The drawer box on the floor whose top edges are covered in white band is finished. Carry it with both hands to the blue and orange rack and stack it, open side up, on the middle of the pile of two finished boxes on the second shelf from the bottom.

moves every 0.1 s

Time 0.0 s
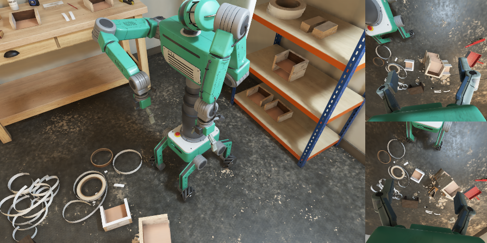C546 R453743496500600500564500423116e407662562 L525743452500600500564500423116e544609475

R500499501 L500498501
B501501503
B504503512
B508505524
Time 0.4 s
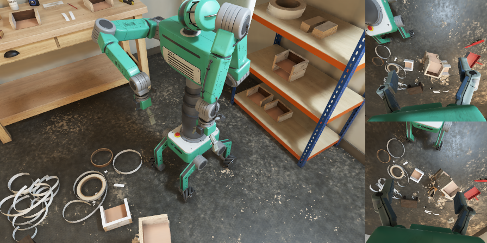C546 R454743493500600500566500425116e407663560 L527742451500600500566500425116e546609475

B511508537
B515511549
B518514559
B521516567
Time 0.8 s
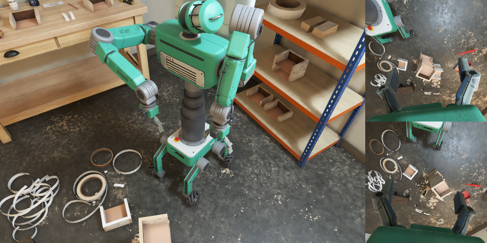C546 R465743477500600500576500435116e408663538 L542743446500600500576500435116e557609472

B522517573
R501498501 B523518578
B524519580
B524519581
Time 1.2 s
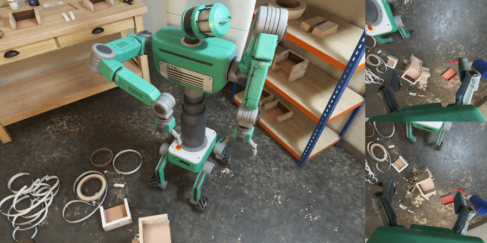C546 R485743455500600500589500454116e416662503 L568743442500600500589500454116e575609470

B524519580
B522518577
B521516571
B519514563
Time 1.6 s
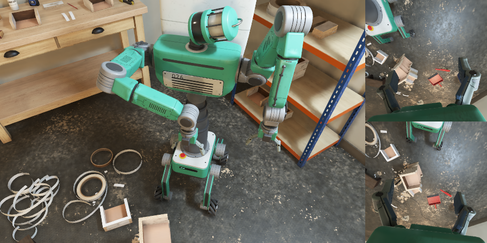C546 R509743438499600501597501474116e431662470 L593743444500600500596500474116e594609473

B516512554
B513510543
B510507532
B506504519
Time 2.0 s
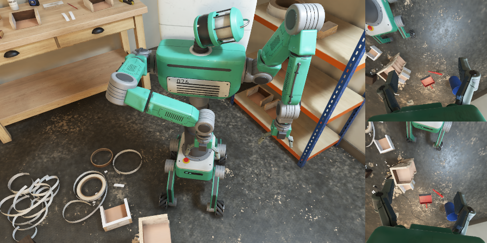C546 R523743432499600500599501485116e443662452 L606743447500600500599500485116e604609477

hold
L498498502
hold
hold
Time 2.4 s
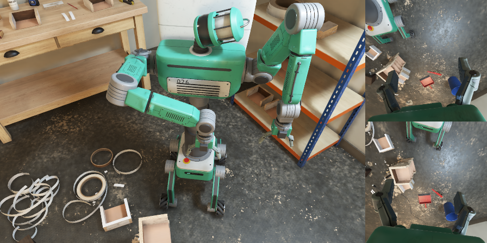C546 R523743432500600500599500486116e444662451 L606743447500600500599500486116e605609477

hold
hold
hold
hold
hold
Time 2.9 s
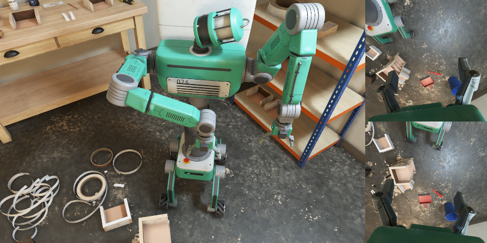C546 R523743432500600500599500486116e445662451 L606743447500600500599500486116e605609477

R499499501 L499499501
R499502501e501505499 L499502501e501505498
R499508501e501510500 L499507501e501510498
R499514501e501517500 L499513501e501516499
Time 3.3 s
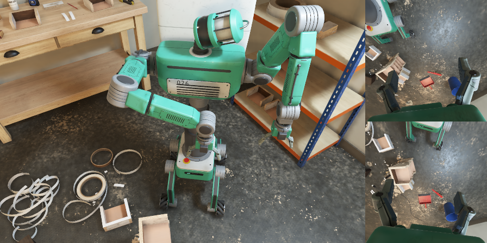C546 R523746432500600500599500486116e445664451 L606745447500600500599500486116e605611477

R499518501e501521499 L499518501e501521498
R499522501e501525499 L500523501e501524495
R499525501e502526499 L500525501e501526492
R500524501e502525499 L499523501e501525495
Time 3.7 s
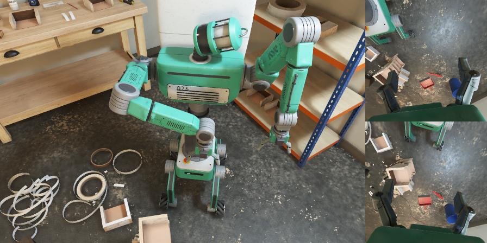C546 R523756432500600500599500486116e445673450 L606756447500600500599500486116e605620475

R500522501e502524499 L499522501e501524496
R499521501e501523499 L499520501e501523497
R499519501e501522500 L499519501e501522498
R499519501e501523500 L499519501e501522499
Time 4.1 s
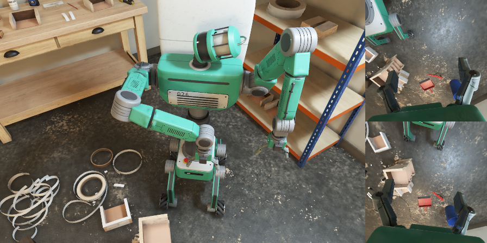C546 R523765432500600500599500486116e445682450 L606765447500600500599500486116e605629475

R499518501e501523500 L499519501e501522500
R499520501e501523500 L500520501e501523499
R499521501e501523500 L500520501e501523499
R500521501e501524499 L499520501e501523498
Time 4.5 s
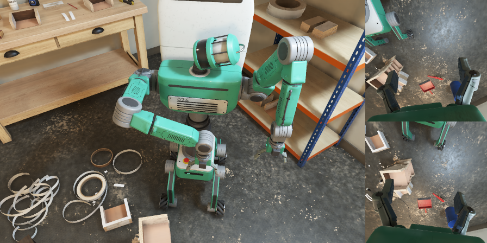C546 R523774432500600500599500486116e445691451 L606774447500600500599500486116e605638475

R500520501e501524499 L499520501e501523498
R499520501e501523500 L499520501e501523498
R499521501e501523500 L500520501e501523498
R499520501e501523500 L499520501e501523498
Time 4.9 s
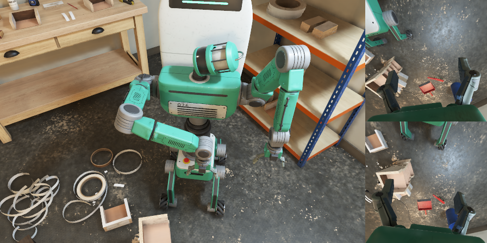C546 R523783432500600500599500486116e445701450 L606783447500600500599500486116e605647475

R500520501e501523500 L499520501e500523498
R499520501e501523500 L499520501e500523498
R499519501e501523500 L500519501e501522500
R499515501e500521500 L500515501e502520505
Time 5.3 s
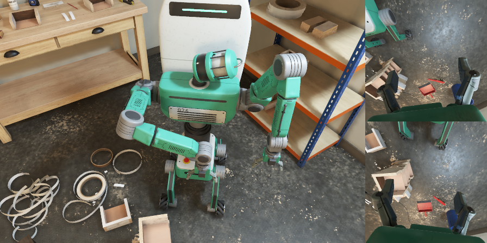C546 R523792432500600500599500486116e445710450 L606792447500600500599500486116e605656475

R500509501e500515500 L500509501e501514505
R500503501 Le501507502
L499499500
hold
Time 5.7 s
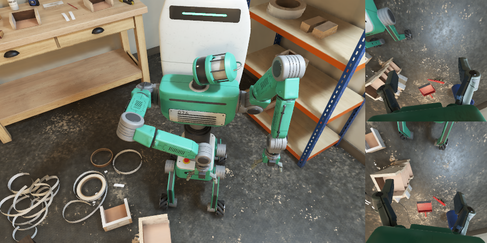C546 R523793432500600500599500486116e445713451 L606793447500600500599500486116e605659477

hold
hold
R499499501
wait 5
R488505506500499500500 L495502500
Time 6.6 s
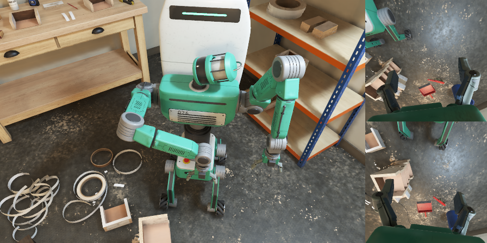C546 R523794432500600500599500486116e445713451 L606794447500600500599500486116e605660477

R475513512500498500500 L491505499499500500494
R461521517500497500500 L485508498
R454526521500496500497 L483510497498500500490
R449531523500495500500 L481513496
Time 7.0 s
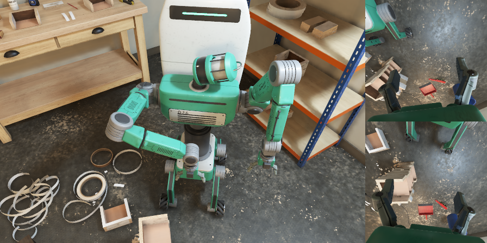C546 R507804440500600500600500491116e432715452 L600798446500600498599500485106e601662472

R448533523500495500496 L480513496498500500490
R448535522500495500500 L479513496498500500500
R449536522500495500500 L479513496498500501496
R450538521500495500500 L480514496498500501500
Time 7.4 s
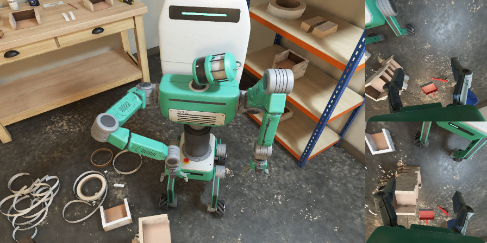C546 R486819449501600500600499498112e415720456 L591804444500600496599500485097e594666464

R451540521500495501500 L480514496498500501495
R452541520500495501500 L480513496498500500500
R453542519500495500496e467525515 L480513495497500500496
R454543518500495500500e467528517 L480513496
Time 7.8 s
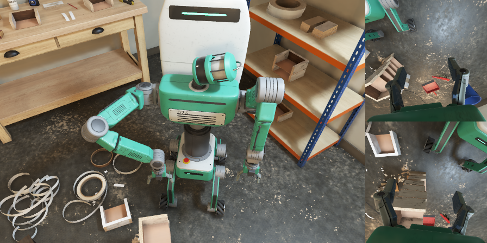C546 R466837457501600500600499505112e401729462 L583811442500600493599499485088e585672458

R455545518500495500495e470529518 L479513496498500501495
R456546517500495501500e474527517 L480514496498500501500
R456547517500495501500e477528518 L480514496498500501496e489510489
R458547515500496500500e480528518 L480513495498500501500e480515490
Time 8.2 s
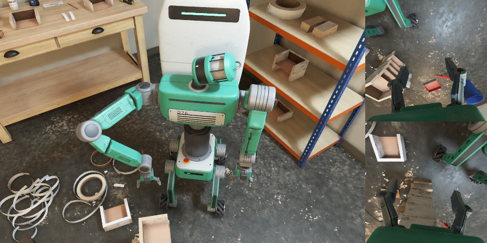C546 R448857464500600500599500513107e390740470 L574817440499600491599500486080e578677453

R460549516500496500500e483529518 L481514495498500501496e476516492
R460549514499495500500e487529516 L481513496498500500500e476515492
R461551515499495501497e491530514 L481514496498500500495e481516492
R462551513500495501500e494531513 L481513496498500501500e481515494
